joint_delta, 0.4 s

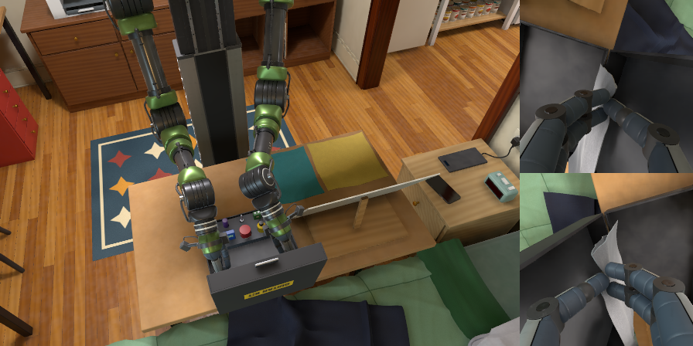R joints -6 23 79 -7 -50 -159, 738 -152 185, 23 14 -96, -96 19 -20, 0, tips 0 -6 143, 12 7 145, -12 7 145. L joints -24 34 63 -37 -58 -137, 739 30 187, 18 14 -97, 96 19 20, 0, tips 0 6 146, 12 -5 147, -12 -5 148. Torso joints 744. Base. Camera 1245 -159 1198, -61 15 -77, 29 96 -4

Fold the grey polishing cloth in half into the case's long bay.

R498504464490532512500t500504498i500495498m500497499 L504507459489529521501t500487494i500509496m500510495 B500500500
